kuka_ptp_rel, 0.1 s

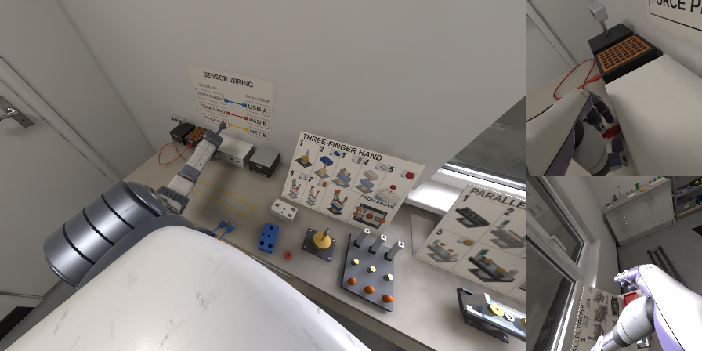R joints 11 147 17 141 -97 76 6, 431 -340 552, 86 -6 -50, -12 -99 -9, 96, tips 15 -12 123, 21 106 124, 4 106 125, -13 107 122, -28 104 102. L joints 10 37 15 70 -4 -73 88, 463 690 30, 24 7 -97, 21 -98 -1, 13, tips 17 -27 106, 17 -67 108, 7 -43 73, -10 -40 64, -22 -40 58. Torso joints 759. Base. Head 39 51. Camera 110 48 685, 49 40 -77, 63 -78 0

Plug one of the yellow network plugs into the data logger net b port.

L: GRIP(13.3)
L: SET_ring({ring_x 0.0, ring_y 0.1, ring_z 1.1})
